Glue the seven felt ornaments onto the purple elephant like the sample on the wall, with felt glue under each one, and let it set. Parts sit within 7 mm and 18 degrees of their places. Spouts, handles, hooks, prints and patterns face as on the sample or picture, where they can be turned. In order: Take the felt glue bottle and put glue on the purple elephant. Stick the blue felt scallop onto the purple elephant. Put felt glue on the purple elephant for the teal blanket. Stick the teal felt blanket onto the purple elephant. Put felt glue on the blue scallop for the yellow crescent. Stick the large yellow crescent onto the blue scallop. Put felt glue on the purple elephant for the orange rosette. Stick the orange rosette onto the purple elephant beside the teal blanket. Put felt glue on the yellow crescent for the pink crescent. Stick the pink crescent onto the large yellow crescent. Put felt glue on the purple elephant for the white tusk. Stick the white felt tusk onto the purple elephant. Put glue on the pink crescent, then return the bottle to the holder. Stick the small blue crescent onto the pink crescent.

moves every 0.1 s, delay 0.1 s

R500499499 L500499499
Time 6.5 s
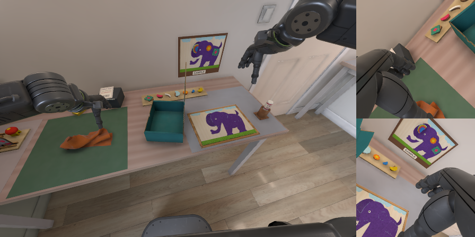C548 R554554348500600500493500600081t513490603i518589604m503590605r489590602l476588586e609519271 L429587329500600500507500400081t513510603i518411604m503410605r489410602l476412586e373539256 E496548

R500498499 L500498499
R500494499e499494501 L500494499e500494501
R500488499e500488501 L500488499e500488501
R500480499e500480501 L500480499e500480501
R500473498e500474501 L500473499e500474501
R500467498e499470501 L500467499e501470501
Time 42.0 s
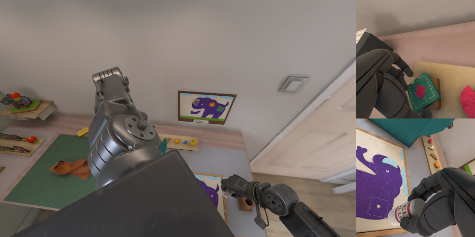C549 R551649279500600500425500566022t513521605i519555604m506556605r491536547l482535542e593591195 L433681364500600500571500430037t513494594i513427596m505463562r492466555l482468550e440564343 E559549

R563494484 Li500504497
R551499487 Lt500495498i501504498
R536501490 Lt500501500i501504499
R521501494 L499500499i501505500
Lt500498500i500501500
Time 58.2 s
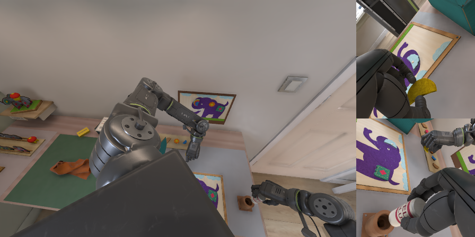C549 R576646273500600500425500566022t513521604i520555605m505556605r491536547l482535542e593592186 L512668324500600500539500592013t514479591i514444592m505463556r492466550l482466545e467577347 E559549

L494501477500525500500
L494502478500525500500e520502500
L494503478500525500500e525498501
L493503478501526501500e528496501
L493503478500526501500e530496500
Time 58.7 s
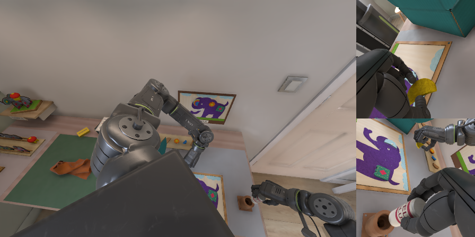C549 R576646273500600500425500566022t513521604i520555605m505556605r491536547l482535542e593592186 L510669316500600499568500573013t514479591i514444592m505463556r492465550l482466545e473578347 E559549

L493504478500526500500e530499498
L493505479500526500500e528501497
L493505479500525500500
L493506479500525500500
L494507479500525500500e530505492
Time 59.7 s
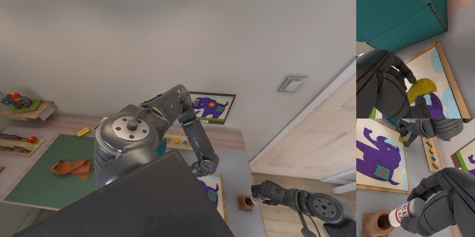C549 R576647273500600500425500566022t513521604i520555605m505556605r491536547l482535542e592593186 L504675300500600500599500511013t514479591i514444592m505463556r492465550l482466545e494581343 E559549

L495513485500522500500
L496513488500518500500
L497513490500511500500
L498514492500506500500
L498513494
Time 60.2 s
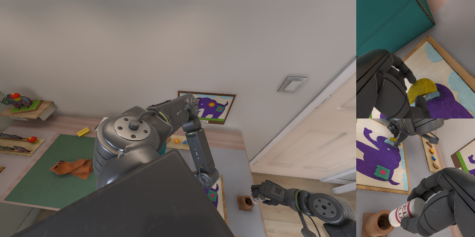C549 R576647273500600500425500566022t513521604i520555605m505556605r491536547l482535542e592593186 L503680295500600500599500486013t514479591i514444592m505463556r492465550l482466545e502586337 E559549

L498512496
L499508498
Lt499499499m500500501l500500501
Lt500499500i500501500m500500501l500500501
L499499500t500501500i500499500m500500499l500500499
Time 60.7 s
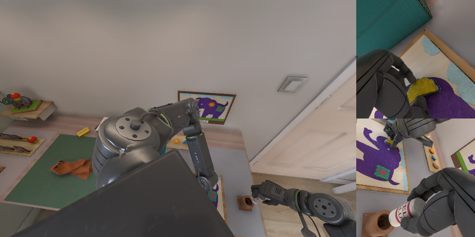C549 R576647273500600500425500566022t513521604i520555605m505556605r491536547l482535542e592593186 L503684294500600500599500485013t514479591i514444592m505463557r492465550l482466546e503589335 E559549

Lt500502500m500500499l500500499
L499498500t500502500i500498500
Lt500503500i500497500
Lt500502500i500496500m500500502r500500502l500500501
Lm500500504r500501503
Lm500500505r500501504l500500501
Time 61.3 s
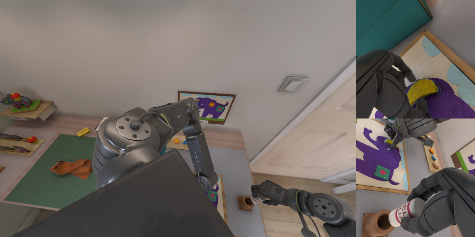C549 R576647273500600500425500566022t513521604i520555605m505556605r491536547l482535542e592593186 L503683294500600500599500485018t514482591i514440592m505463557r492465551l482466545e503589335 E559549

Ll500500501
Lm500500502l501502503
Lt500499500m500500501r500500501
Ll501501502
L499500499l500500501
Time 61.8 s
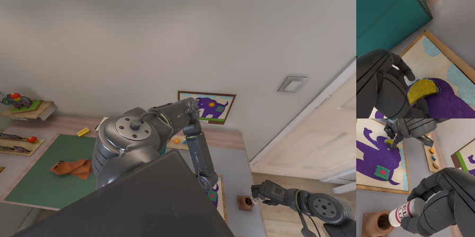C549 R576647273500600500425500566022t513521604i520555605m505556605r491536547l482535542e592593186 L503683294500600500599500485019t514483591i514439592m505463562r492466554l482467548e503589335 E559549

Ll500500501
hold
L499500500
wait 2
L499494500
L499488501
L499482504500496500500
L499480507500492500500t499503499i499498499
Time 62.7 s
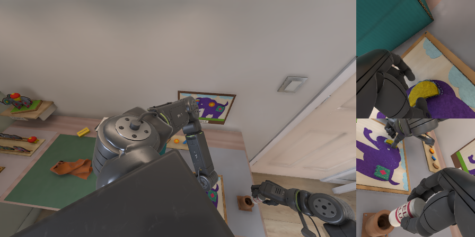C549 R576647273500600500425500566022t513521604i520555605m505556605r491536547l482535542e592593186 L502682295500600500599500485018t514482591i514439592m505463562r492466555l482468550e502588336 E559549

L498479511500485500500t498507500i498493500
L498481514500480500500i499494500
L497482516500476500500
L497484518500474500500t500502500
L497486519500474500500e472481516
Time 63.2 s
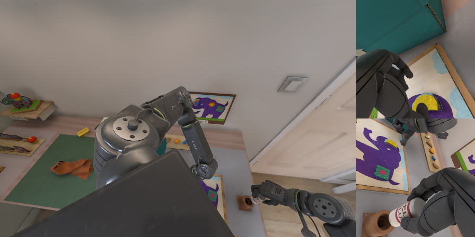C549 R576647273500600500425500566022t513521604i520555605m505556605r491536547l482535542e592593186 L502674299500600500600500508028t512488591i513433592m505463562r492466555l482468550e495582342 E559549

L497487520500474500500
L497489521500474500500
L497490521500474500500
L497491522500474500500
L497492522500474500500
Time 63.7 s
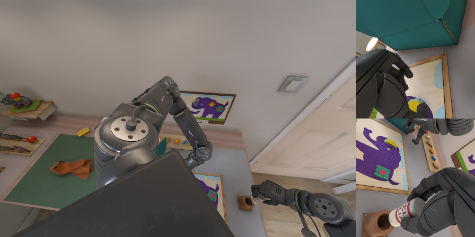C549 R576646273500600500425500566022t513521604i520555605m505556605r491536547l482535542e592592186 L501669308500600500591500542029t512489591i513433592m505463562r492466555l482468550e483575347 E559549

L496493523500474500500
L496493523500474500500
L497494523501474500500
L497494523501474500500
L497495523501475500500
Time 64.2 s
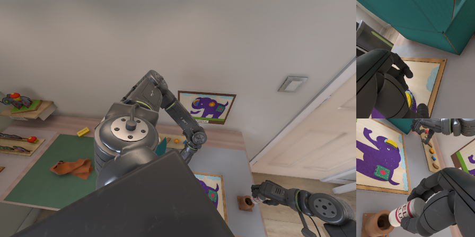C549 R576646273500600500425500566022t513521604i520555605m505556605r491536547l482535542e593592186 L500667317500600500570500571029t512489591i513433592m505463562r492466555l482468550e472571349 E559549

L496496523500475500500
L496496523500474500500
L496497523500474500500
L497497523500474500500
L497497523500474500500
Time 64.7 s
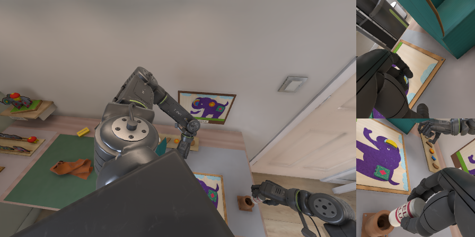C549 R576646273500600500425500566022t513521604i520555605m505556605r491536547l482535542e593592186 L499665326500600500541501591029t512489591i513433592m505463562r492466555l482468550e463568349 E559549

L497498523500474500500
R499499499 L497498523501474500500
R494499501 L497499523501474499500
R486498503 L496499523501474499500
R472498508 L496500523500474499500
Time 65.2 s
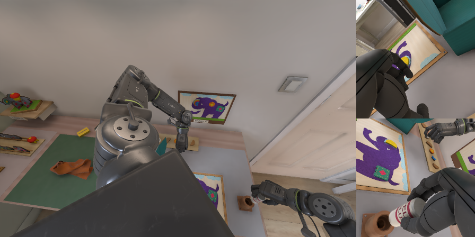C549 R576646273500600500425500566022t513521604i520555605m505556605r491536547l482535542e593593186 L498665336500600500507500600029t512489591i513433592m505463562r492466555l482468550e456566348 E559549

R459497513 L496500524500474500500
R446498518e493507522 L496501524500474500500
R437499521 L497501524500474500500
R433503523 L497502523501475500500
R432507523 L497503522501475500500
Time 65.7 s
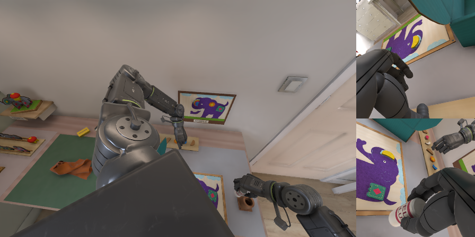C549 R558646279500600500425500566022t513521604i520555605m505556605r491536547l482535542e591595192 L497666345500600499472501596029t512489591i513433592m505463562r492466555l482468550e452565347 E559549

R433514523 L497503522501474500500
R435520522 L496504522500474500500
R443529519 L496505522500474500500
R453535514 L497508521500474500500
R468535509 L497510519501476500500
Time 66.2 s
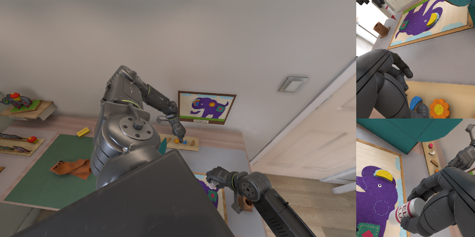C549 R535652288500600499425500566022t513521604i520555605m505556605r491536547l482535542e581603205 L496667353500600499443500582029t512489591i513433592m505463562r492466555l482468550e450565346 E559549

R481532505 L498511516501478500500
R491525502 L498510510501482500500
R496519500 L499508505501487500500
hold
R499505499
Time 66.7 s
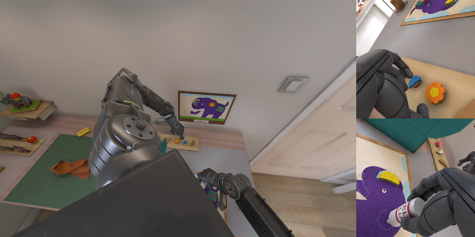C549 R527665291500600500425500566022t513521604i520555605m505556605r491536547l482535542e574608209 L495672360500600500422500562029t512489591i513433592m505463562r492466555l482468550e449567346 E559549

hold
hold
R500501498
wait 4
L501498498
hold
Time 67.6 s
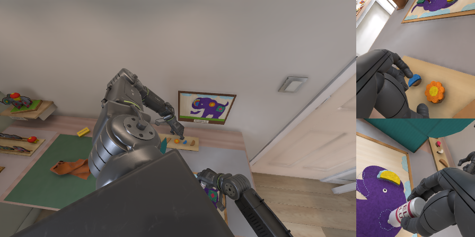C549 R527665291500600500425500566022t513521604i520555605m505556605r491536547l482535542e573608209 L495672360500600500421500561029t512489591i513433592m505463562r492466555l482468550e449568346 E559549

hold
Rt499509498i499495499m501496499
hold
hold
R501495498 L499503498
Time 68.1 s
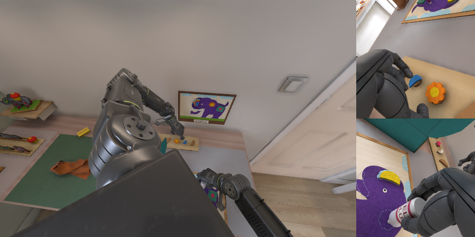C549 R527665291500600500425500566022t512521604i519555605m506556605r491536547l482535542e573608209 L495672360500600500421500561029t512489591i513433592m505463562r492466555l482468550e449567346 E559549

R503487498 L498508496
R509473496 L498515495500501500500
R518461492t502509498 L499520495
R534457486 L499522495500502500500e516517500
R548460481 L499520496t501497500i500503500
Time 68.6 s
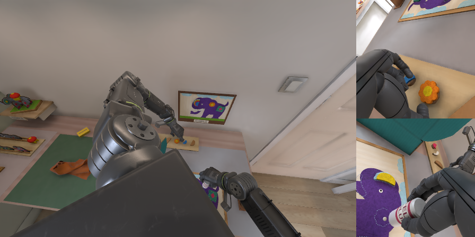C549 R530657289500600500425500566022t512521604i519555605m506556606r491536547l482535542e576606208 L495677359500600500421500561029t512489591i513433592m505463562r492466555l482468550e451570346 E559549

R560467477 L499516497t501494500i500505500
R567476475 L499512498i501505500
R570484473 Li501505500
R571491473 L500503499i501505500
R569496474 Li500505500
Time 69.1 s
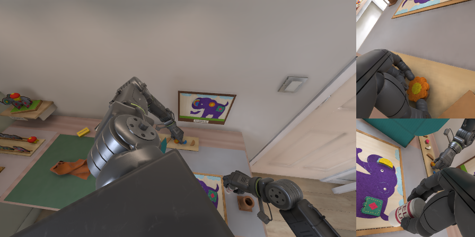C549 R554647281500600500425500566022t512521604i519555605m506556606r491536547l482535542e588598196 L494683358500600500422500562020t513483591i514439592m505463562r492466555l482468550e455575345 E559549

R564499476 Lt500502499i500501499
R550501480e510488483 Lt500498499i500503498m500500498r500500499l500499499
R536501486 Lt500496499m500500497r500500497l501500498
R520501491 Li501505499l501500498
L499499499t501495499i501506499m500500497l501500498
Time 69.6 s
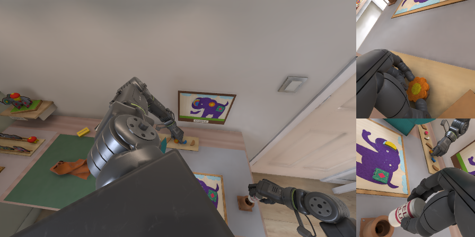C549 R575646274499600500425499566022t512521604i519555605m506556606r491536547l482535542e593592187 L495683358500600500422500562019t513483590i514441591m505463560r492466553l483467548e455575346 E559549

Lr500500498l500500498
Lm500500497r500500498l500500498
L500496499r500500498l500500498
L500492499
L500486499m500500498r500500498l500499498
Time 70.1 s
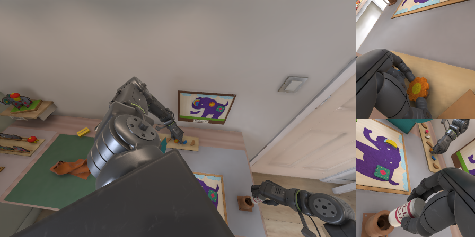C549 R576646273500600500425500566022t512521604i519555605m506556606r491536547l482535542e593592186 L495682358500600500422500562016t514481590i514442591m505463556r492467550l483467545e455575346 E559549

Rt502509498 L499482499
L499480499
L499481499t499497499m500499498r499499499l500499499
L500486498
hold
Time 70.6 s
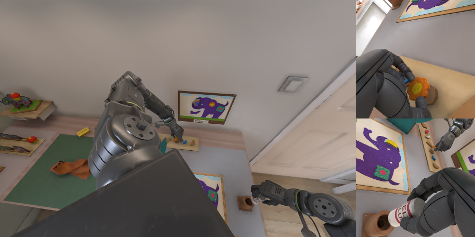C549 R576646273500600500425500566022t513521604i519555605m506556606r491536547l482535542e593592186 L494676358500600500422500562016t514481591i514443591m505463553r492466548l482466543e452570346 E559549

hold
Lr500499499l500499500
hold
hold
L502494498
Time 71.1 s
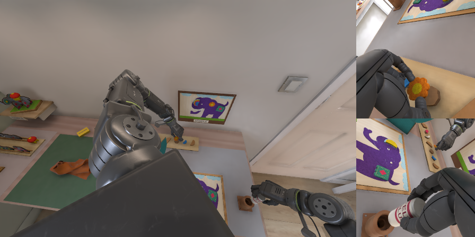C549 R576647273500600500425500566022t513521604i519555605m506556606r491536547l482535542e593592186 L495675358500600500422500562016t514480591i514443591m505462553r491465547l482465543e451569346 E559549

L506489496500501499500
L517484490498505497500
L528481481496510496500
L539483470494515495500
L545485460494518495500
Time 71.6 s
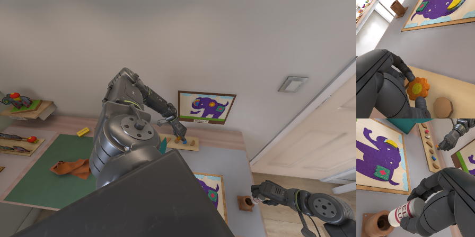C549 R577646273500600500425500566022t513521604i519555605m506556606r491536547l482535542e593592186 L500670355502600498426503567016t514480591i514443591m505462553r492465547l482465543e450567346 E559549

L545490452494519495500
L542494445495519496500e527507505
L538498440496518497500
L534501437498517499500
L529505435499516500500
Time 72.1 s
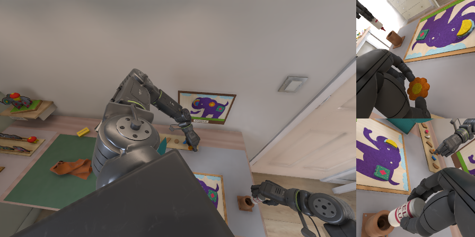C549 R576647273500600500425500566022t513521604i519555605m506556606r491536547l482535542e593592186 L517667335506599489445512583016t514480591i514443591m505462553r492465547l482465543e458569348 E559549

L524508433501515500500
L519511432503514501500
L515514431504513501500
L511519432506512502500
L507522436507511502500
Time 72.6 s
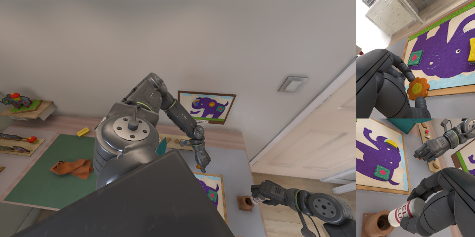C549 R576647273500600500425500566022t513521604i519555605m506556606r491536547l482535542e593592186 L526672310503600491462509592016t514480591i514443591m505462553r492465547l482465543e471573349 E559549

L504524446507509501500
L501523459506507501500
L500520473
L498517483
L498514491
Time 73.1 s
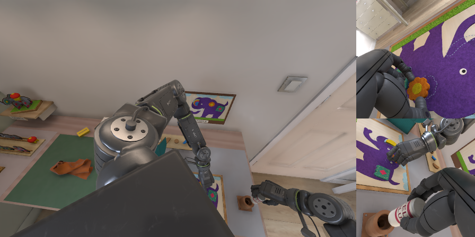C549 R576647273500600500425500566022t513521604i519555605m506556606r491536547l482535542e593592187 L527681292500600499472501596016t514480591i514443591m505462553r492465547l482465543e489578346 E559549

L499511495
L500508498
Lt500498499i500503499r500499500
L499501499t500499500i500501500
L499499499t500501500i500499500r500501500
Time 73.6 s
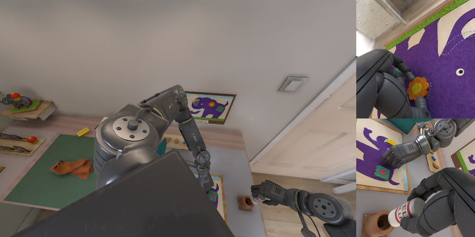C549 R576647273500600500425500566022t513521604i519555605m506556606r491536547l482535542e593592186 L527685291500600499472501596016t514480591i514442591m505462553r492465547l482465543e491581344 E559549

L499498499t500502500i500499500r500501500
Lt500503500i500498500
Lt500503500i500498500
Lt500504500i500497500
Lt500502500i500497500m500501503r500500502l500501501
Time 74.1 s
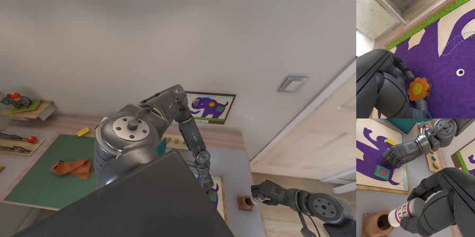C549 R576647273500600500425500566022t513521604i519555605m506556606r491536547l482535542e593592186 L527685291500600499472501596021t514484591i514440591m505462553r492465547l482465543e491581344 E559549

Lm500501506r500501505l500502504
Lm500502506l500501503
Li499499500m500500505l501501504
Lm500500504r500500502l501501503
hold
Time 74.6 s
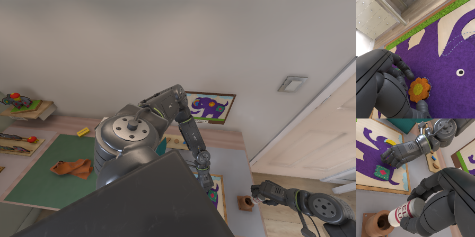C549 R576647273500600500425500566022t513521604i519555605m506556606r491536547l482535542e593592186 L527685291500600499472501596023t514485591i514437591m505464560r492466552l482467547e491581344 E559549

Lm500500502r500500502
L499500500r500500502l500500501
Ll500500501
hold
hold
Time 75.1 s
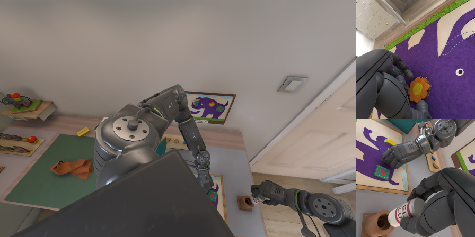C549 R576647273500600500425500566022t513521604i519555605m506556606r491536547l482535542e593592186 L527685291500600499472501596023t514485591i513436591m505464562r492466555l482467550e491581344 E559549

L500494500
L500487501
L502476506
L504467514t500502500i500497500e489474512
L504461529501500500500t499507501i499493501e472475514
L501459543501499500500t499506501
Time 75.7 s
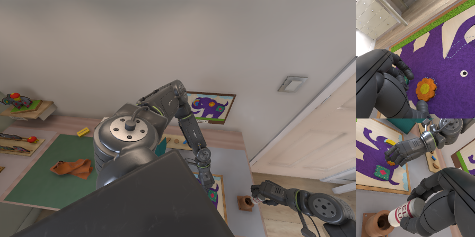C549 R576647273500600500425500566022t513521604i519555605m506556606r491536547l482535542e593592186 L527679293500600499472501596024t514486591i513436591m505464562r492466555l482467550e490576346 E559549

R494499501t500509498i500496498m499495498 L493463555501498500500
R486498503 L485469561501497500500
R472497507 L476476563500495500500
R459497511 L468482562500494500500
R447497515 L460487559500493500500
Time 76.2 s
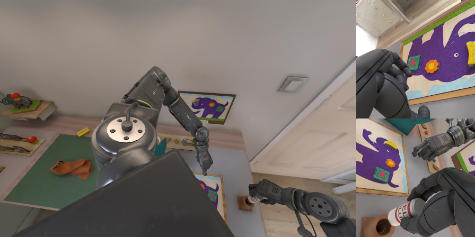C549 R573646274500600500425500566022t513521604i520555604m505556605r491536547l482535542e592592187 L525666313500600500469500595033t513492592i512430592m505464562r492466555l482467550e472567350 E559549

R438497518 L454491556500492500500
R433498519 L449494553501491501500
R431498519 L446496550501490501500
R431500519 L444499547501488501500
R431502519 L442500544500487500500
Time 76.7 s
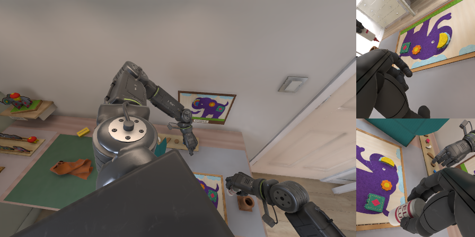C549 R550646281500600500425500566022t513521604i520555604m505556605r491536547l482535542e589597196 L507662335500600500459500591033t513492592i512430592m505464562r492466555l482467550e453562348 E559549

R431505519 L440502541500486500500
R431507519 L438503539500485500500
R432512519 L437504537501483500500
R435517518 L436506536501482501500
R442525516 L436508534500480501500
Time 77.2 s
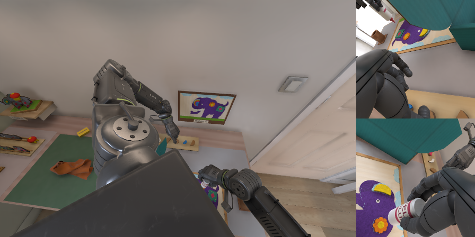C549 R524648289500600499425500566022t513521604i520555604m505556605r491536547l482535542e578604210 L484663352500600500442500582033t513492592i512430592m505464562r492466555l482467550e441559344 E559549

R451530513 L436510532500479500500
R465530509 L439513527500479500500
R479527505 L445515523501481500500
R489522502e481512500 L459516517501485500500
R495517500e484511496 L473515511501489500500
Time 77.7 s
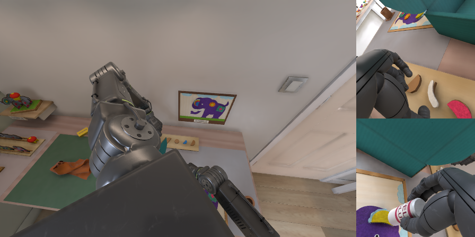C549 R506659294500600500425500566022t513521604i520555604m505556605r491536547l482535542e565610218 L460668364500600499422501563033t513492592i512430592m505464562r492466555l482467550e440561343 E559549

R498511499 L486510505
hold
hold
hold
hold
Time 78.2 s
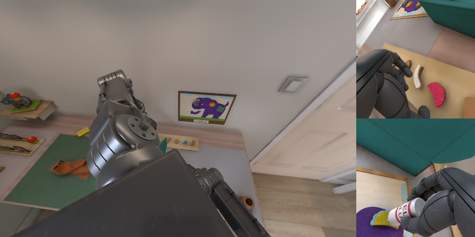C549 R504663295500600500425500566022t513521604i520555604m505556605r491536547l482535542e561613217 L453672367501600499416501555033t513492592i512430592m505464562r492466555l482467550e443566343 E559549

R501495498 L500503498
R503488498 L500508497
R511476496 L499515496500502500500
R521466493 L499520495500503500500
R537463488 L499521496
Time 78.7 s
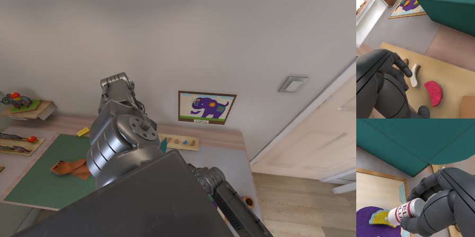C549 R506659294500600500425500566022t513521604i520555604m505556605r491536547l482535542e562612217 L453675367500600499417501556033t513492592i512430592m505464562r492466555l482467550e444568343 E559549

R550465483 L500520497501503500500
R561472480 L500516498
R567478478 L500512498t500497499i500503499
R570485477 Lt501495499i501505499
R571489477 L500503498
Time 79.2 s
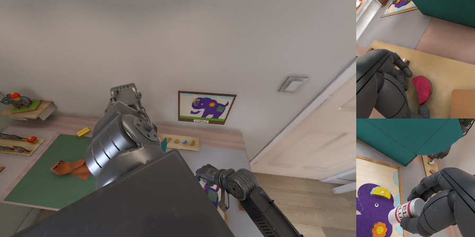C549 R526648288500600500425499566022t513521604i520555604m505556605r491536547l482535542e576606208 L453682366501600500419501558031t513490591i513431592m505464562r492466555l482467550e448578342 E559549

R571493477 Lt501495500i501505500
R571496477 Lt500495500i500505500
R572499477 Li500505500
R571500477 Lt500500499i500502499
R568501478 Lt500497499i501504498m500500498r500500498l500500498
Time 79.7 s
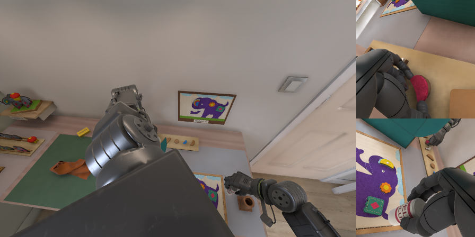C549 R554646280500600500425499566022t513521604i520555604m505556605r491536547l482535542e587599194 L453683366501600500419501558023t513486591i513436592m505464562r492466555l482467550e449579342 E559549

R562502480 Li501505498m500500497
R549502484 Lt501494499i501505499r500500497l501500498
R534501488 Lm500500497l501499498
R519500492 L499496499r500500498
Rt500510498i499497500m500496499 L499492499t500495499m500500497r500500498l500500498
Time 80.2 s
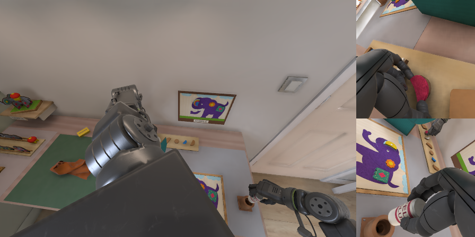C549 R575647273499600500425499566022t513521604i520555604m505556605r491536547l482535542e591595187 L452683366500600500419500558023t514485591i514437591m505464558r492466552l483467547e448579342 E559549

L499486499r500500498l500500498
L500482499
L500480499i500506499m500500498r500500498l500500498
L500481499
L500486498
